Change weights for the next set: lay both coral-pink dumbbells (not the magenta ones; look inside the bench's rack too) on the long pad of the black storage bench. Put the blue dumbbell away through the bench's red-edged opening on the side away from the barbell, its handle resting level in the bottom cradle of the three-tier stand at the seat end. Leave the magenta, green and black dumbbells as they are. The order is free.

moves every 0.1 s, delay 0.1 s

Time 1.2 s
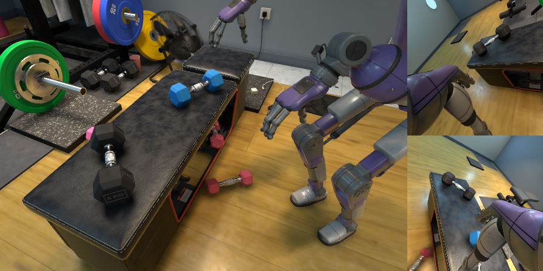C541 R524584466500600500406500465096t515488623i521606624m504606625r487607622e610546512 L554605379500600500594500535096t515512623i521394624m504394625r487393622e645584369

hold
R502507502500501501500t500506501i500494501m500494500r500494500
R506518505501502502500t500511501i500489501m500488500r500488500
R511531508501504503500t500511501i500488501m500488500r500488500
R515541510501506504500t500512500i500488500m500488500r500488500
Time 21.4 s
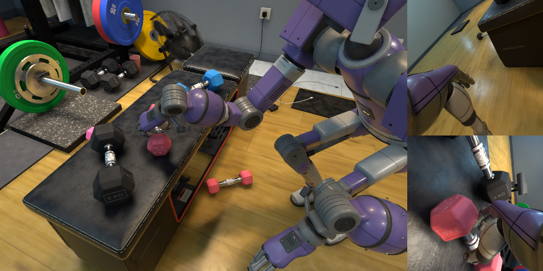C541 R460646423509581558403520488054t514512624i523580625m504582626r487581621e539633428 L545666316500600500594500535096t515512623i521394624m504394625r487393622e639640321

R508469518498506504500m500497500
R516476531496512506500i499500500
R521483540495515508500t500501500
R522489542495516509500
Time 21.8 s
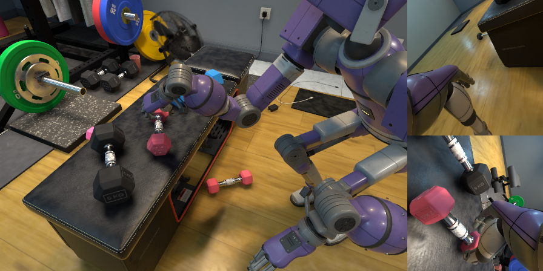C541 R464634432510585553401512498050t515514624i521579625m504580626r487580622e537632431 L545666316500600500594500535096t515512623i521394624m504394625r487393622e639640321

R522493541495516509500
R521493542496517509500
R521493541496517509500
R521493541495516509500
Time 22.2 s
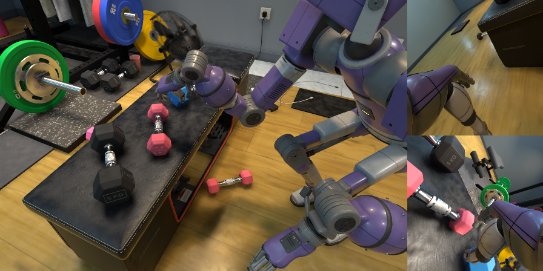C541 R472631447509589545402501518050t515514624i521579625m504579626r487580622e544637438 L545666316500600500594500535096t515512623i521394624m504394625r487393622e639640321

R521492542495516509500
R521492541496516509500
R521493542496517509500
R521495541495516509500
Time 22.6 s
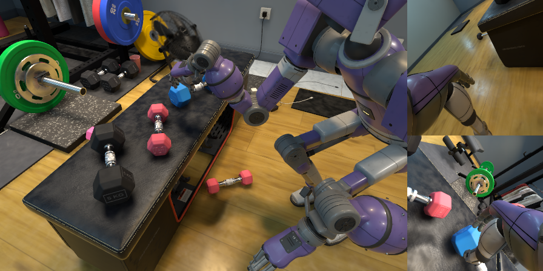C541 R483627466505593535411488544050t515514624i521579625m504579626r487580622e549640443 L545666316500600500594500535096t515512623i521394624m504394625r487393622e639640321

R520500540495516509500
R519504540495516509500
R516509538496515508500
R514512534496514507500
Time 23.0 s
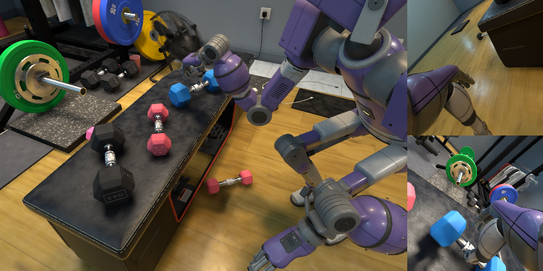C541 R490627481500596528424482562050t515514624i521579625m504579626r487580622e555642446 L545666316500600500594500535096t515512623i521394624m504394625r487393622e639640321

R510514525497510505500
R506514517499507503500
R503509509500504502500
R501503503500501501500
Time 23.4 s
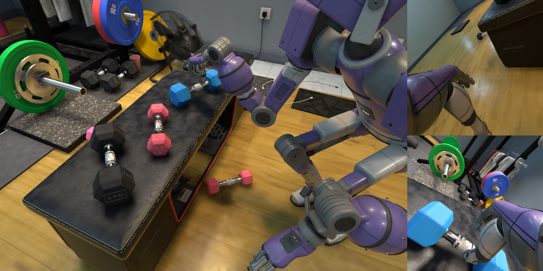C541 R494633493496597523437480575050t515514624i521579625m504579626r487580622e560644446 L545666316500600500594500535096t515512623i521394624m504394625r487393622e639640321

hold
R500500500
R500502500
R499510502
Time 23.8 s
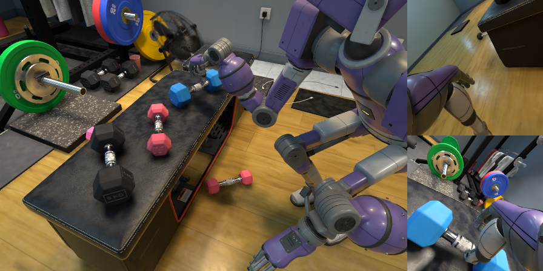C541 R494634493496597523437479575050t515514624i521579625m504579626r487580622e561644446 L545666316500600500594500535096t515512623i521394624m504394625r487393622e639640321

R497519503e515504507
R497524504e521504514
R498525505e522503517
R498523505e520501517
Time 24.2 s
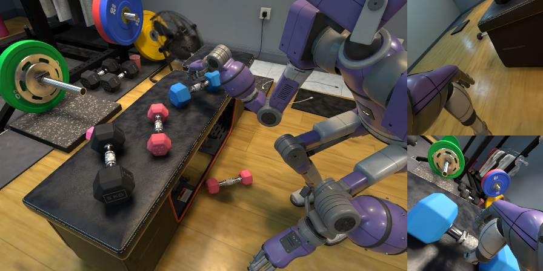C541 R494640495496597523437480575050t515514624i521579625m504579626r487580622e567645448 L545666316500600500594500535096t515512623i521394624m504394625r487393622e639640321

R498521505e518500518
R499518504e516498518
R500515503e515498516
R500509502e509498510
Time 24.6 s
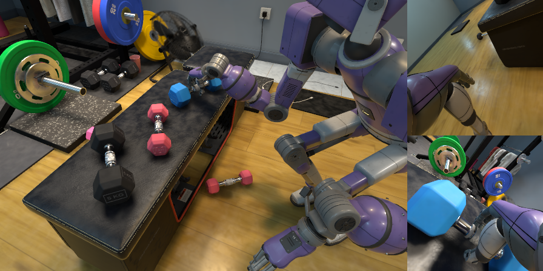C541 R493650497496597523437479575050t515514624i521579625m504579626r487580622e574645456 L545666316500600500594500535096t515512623i521394624m504394625r487393622e639640321

R500503501
hold
R500500500
Rt500503500i500497500m500497500r500497500
Rt500505500i500495500m500495500r500495500
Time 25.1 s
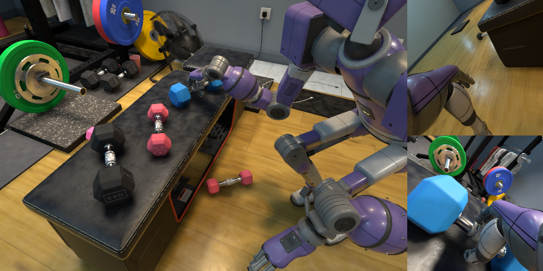C541 R493652497496597523437479575050t515514624i521579625m504579626r487580622e577645459 L545666316500600500594500535096t515512623i521394624m504394625r487393622e639640321

Ri500495500m500494500r500495500
Rt500504500i500495500m500494500r500495500
Rt500504500i500495500m500494500r500495500
Ri500495500m500494500r500495500
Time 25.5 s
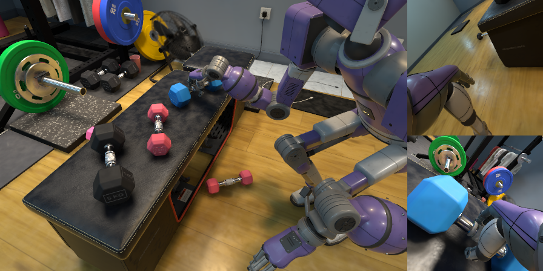C541 R493652497496597523437479575038t515519624i521573625m504572626r487573622e577645458 L545666316500600500594500535096t515512623i521394624m504394625r487393622e639640321

Rt500504500i500495500m500494500r500495500
Rt500504500i500495500m500494500r500495500
Rt500504500i500495500m500494500r500495500
Rt499504500i500495500m500494500r500495500
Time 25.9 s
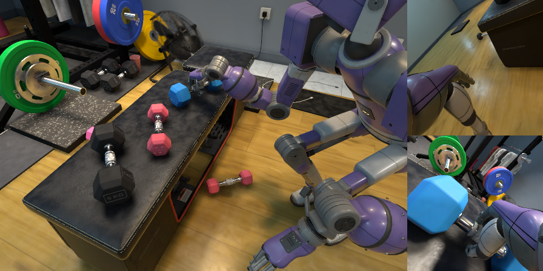C541 R493652497496597523437479575028t516523624i521567625m504565626r487568622e577645458 L545666316500600500594500535096t515512623i521394624m504394625r487393622e639640321

Rt499504500i500495500m500494500r500495500
Rt500505500i500495500m500494500r500495500
Rt500505500i500495500m500494500r500495500
Rt500505500i500495500m499494500r500500499
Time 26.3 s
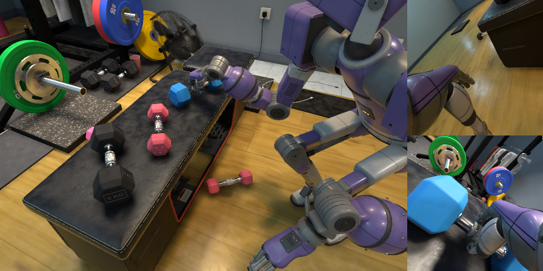C541 R493652497496597523437479575014t515529624i521560625m504557626r487562622e577645458 L545666316500600500594500535096t515512623i521394624m504394625r487393622e639640321

Rt500505500i500499500m500494499r500501499
Rt500505500m500496499
Rt500503500m500499499
Rt501512496i500491497m500495498r500498500
Rt503524490i499483494m501491496r501497499
Rt504532484i499479491m501488494r501495498
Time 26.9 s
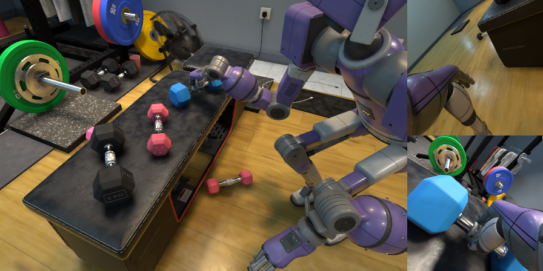C541 R493652497496597523437480575006t515535624i521559625m504553626r487563621e577645458 L545666316500600500594500535096t515512623i521394624m504394625r487393622e639640321

Rr501494498
Rt503528487r500495499e502498510
Re504495519
R499496498e505493523
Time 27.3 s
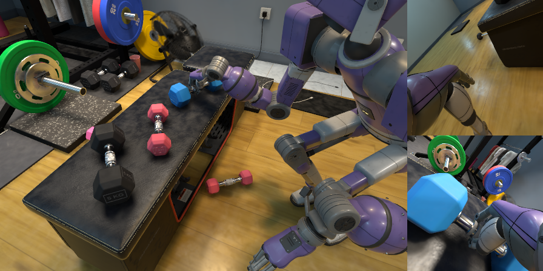C541 R493652498496597523438480575000t517538622i528554624m504549624r488559621e577645460 L545666316500600500594500535096t515512623i521394624m504394625r487393622e639640321

R501486501501497501500e503493520 L500500500
R503475506501494502500m500493496r500496499e503494518
R510465516503490506500t501529486i491485494r500497499e515493519
R517458526505486510500
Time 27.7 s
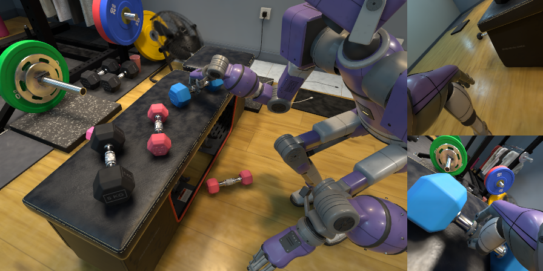C541 R494652498496598522435481574000t519536623i528554624m504549624r488558621e580643467 L544666316500600500594500535096t515512623i521394624m504394625r487393622e639640321

R523450529506483511500i494484493m501492495r501496499
R525458527506483512500
R529479526506483512500e559481510
R535492524505483509500i497482492r500497499e566474507
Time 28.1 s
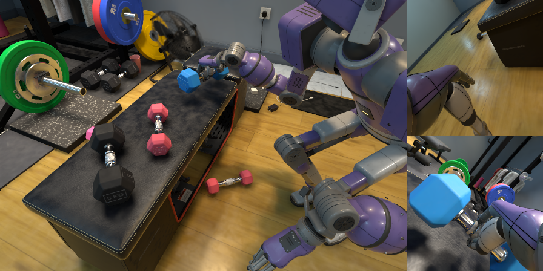C541 R502640510478594525424467556001t519537623i523556625m503549624r488557621e597638474 L544666316500600500594500535096t515512623i521394624m504394625r487393622e639640321

R545487520506483509500
R551477513506484510500
R555480504505487507500
R556484498504490505500
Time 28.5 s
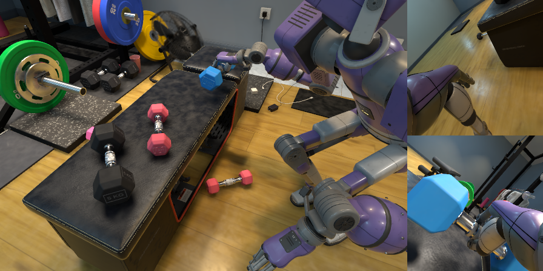C541 R519640518461589524418454534001t516535623i523553624m504549624r488558622e627624474 L544666316500600500594500535096t515512623i521394624m504394625r487393622e639640321

R552487492503493504500
R546489489502495503500
R542483486501495502500
R541491487501497501500e511388524
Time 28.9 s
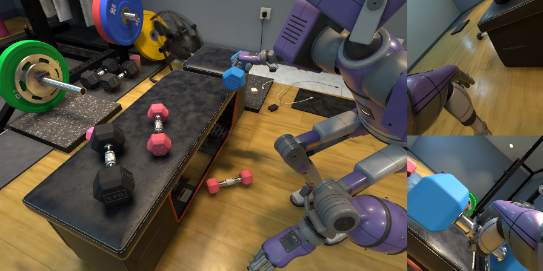C541 R539639516453585523417448522001t517534623i523552623m504548624r488557621e649597471 L544666317500600500594500535096t515512623i521394624m504394625r487393622e639640321

R538502488501499500500e495418520
R534519486500498499500e493457512
R529528485501497499500e494488508
R521538485501497498500
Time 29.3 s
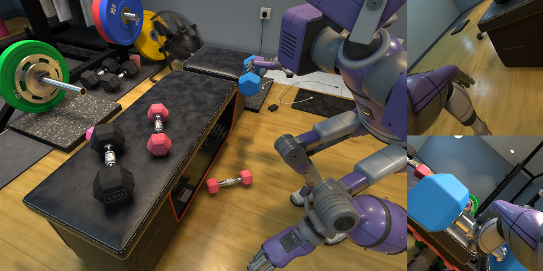C541 R553642511451584522417447518001t517534623i523552623m504548624r488557621e650567479 L544666317500600500594500535096t515512623i521394624m504394625r487393622e639640321

R512544487500497498500
R504546490499498498500e492532507
R499546492499500496500e491536505
R496545493499501495500e491538500
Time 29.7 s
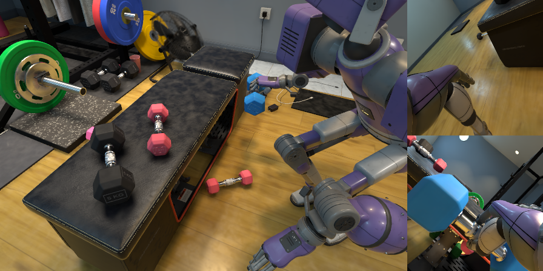C541 R560666505451585520416448514001t517534623i523552623m504548624r488556621e647579483 L544666316500600500594500535096t515512623i521394624m504394625r487393622e639640321

R494544493498502494500e493538493
R493544493498504493500e487544492
R491543494498506493500e486544488
R490542495498507492500
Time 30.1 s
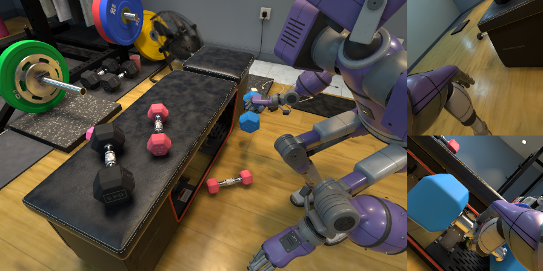C541 R557691502458589519413454518001t517534623i523552623m504548624r488557621e641599482 L544666316500600500594500535096t515512623i521394624m504394625r487393622e639640321

R489543496498508490500
R488544496498508489500
R486544497497509489500
R486542498497508490500
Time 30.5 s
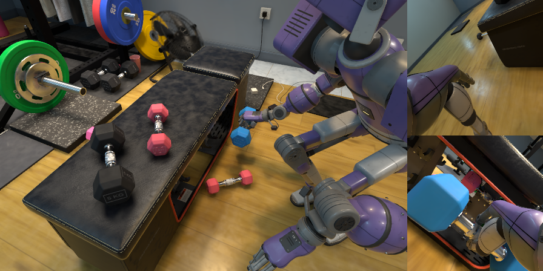C541 R551713500471593520411466529001t517534623i523552623m504548624r488557621e633620473 L544666316500600500594500535096t515512623i521394624m504394625r487393622e639640321

R485538499498507491500
R485531501498506493500
R487521501498504496500
R492508504
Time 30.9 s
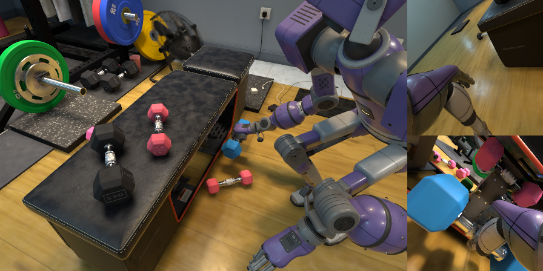C541 R545733500485597519411478540001t517534623i523553624m504549624r488557621e618636460 L544666316500600500594500535096t515512623i521394624m504394625r487393622e639640321

R495499503
R499493501
R501492500
hold
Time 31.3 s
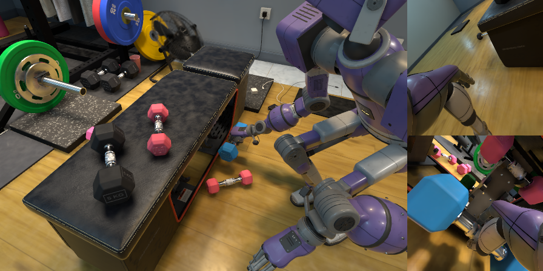C541 R542737501486597519411479541001t517535623i523553624m504549624r488557622e613638462 L544666316500600500594500535096t515512623i521394624m504394625r487393622e639640321

hold
R491494505
R479495510501499500500
R469495515
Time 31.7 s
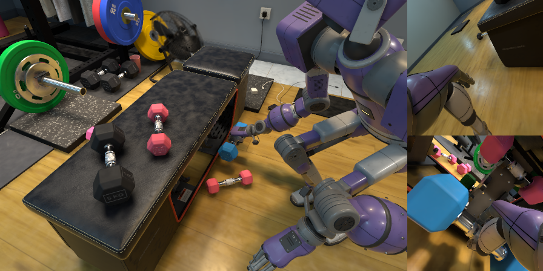C541 R542738501487597519411480541001t517534623i523553624m504549624r488557622e612639462 L544666316500600500594500535096t515512623i521394624m504394625r487393622e639640321

R468496515501499500500
R468497515500499500500
R468497515
R472497514500499500500
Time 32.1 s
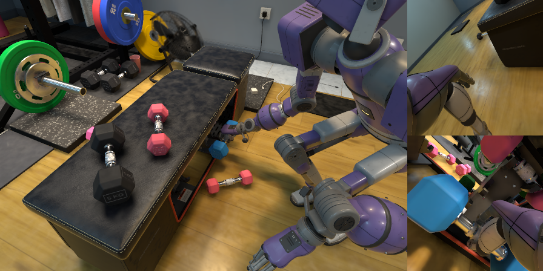C541 R528739507486597520411479539001t517535623i523553624m504549624r488557621e600641466 L544666316500600500594500535096t515512623i521394624m504394625r487393622e639640321

R478498511
R482499510500500499500
R482498510499500498500
R484499509
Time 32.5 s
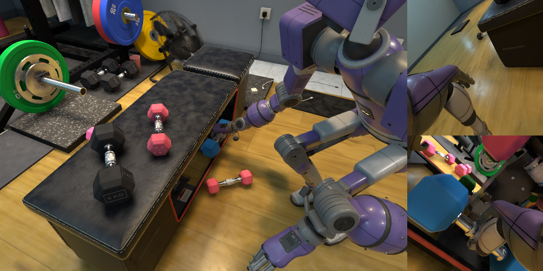C541 R519740511486597520410479539001t517535623i523553624m504549624r488557622e588640472 L544666317500600500594500535096t515512623i521394624m504394625r487393622e639640321

R486500509499500497500
R491499507499500496500
R495498506499500496500
R498498504499500497500
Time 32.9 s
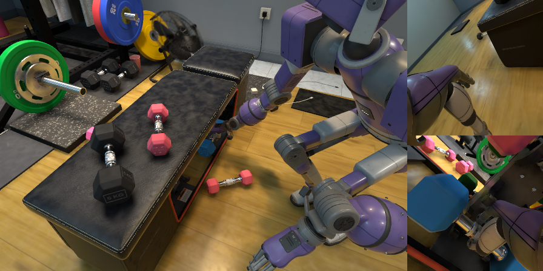C541 R513742514489598518410483539001t517535623i523553624m504549624r488558622e578639474 L544666317500600500594500535096t515512623i521394624m504394625r487393622e639640321

R498499504498500496500
R497499503498500496500
R497499504499500497500e491498501
R499501502498500497500e491498501
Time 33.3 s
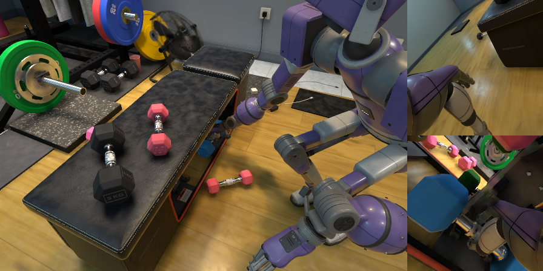C541 R513744514495599516409489539001t517535623i523554624m503549624r488558622e574639474 L544666317500600500594500535096t515512623i521394624m504394625r487393622e639640321

R497498504499499497500e492499501
R496494507e448494485
Re451494485
Re451495485
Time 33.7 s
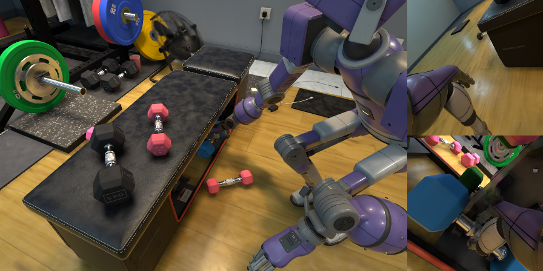C541 R513745514499599514408493539001t517535623i523554624m503550624r488558622e571638474 L544666317500600500594500535096t515512623i521394624m504394625r487393622e639640321

Re452495485
Re458494491
R496493505e458494491
Re460493493
R497494505e459494492
Re458494490
